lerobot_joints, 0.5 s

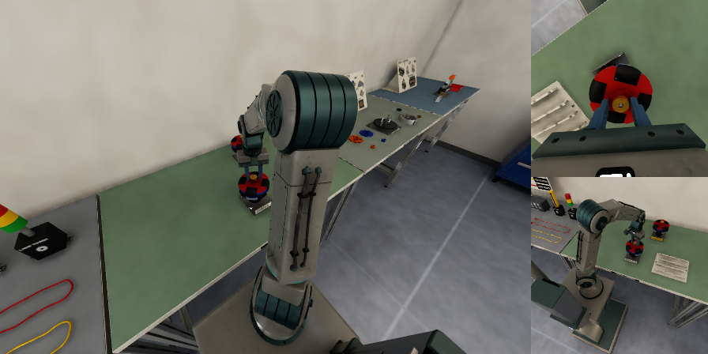R joints 58 12 37 114 -9 56 -172, 437 -178 144, 1 0 -100, 42 91 0, 39. Torso joints 467. Base. Camera -10 100 633, 58 -44 -69, -60 -80 0
{"j1.pos": 57.7, "j2.pos": 12.5, "j3.pos": 36.6, "j4.pos": 114.2, "j5.pos": -8.8, "j6.pos": 55.6, "j7.pos": -172.2, "grip.pos": 35, "t1.pos": 466.7, "forward.pos": 0.0, "left.pos": 0.0, "turn_left.pos": 0.0}

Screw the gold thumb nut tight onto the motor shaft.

{"j1.pos": 55.8, "j2.pos": 12.2, "j3.pos": 34.5, "j4.pos": 114.2, "j5.pos": -8.4, "j6.pos": 55.5, "j7.pos": -161.2, "grip.pos": 13, "t1.pos": 466.7, "forward.pos": 0.0, "left.pos": 0.0, "turn_left.pos": 0.0}
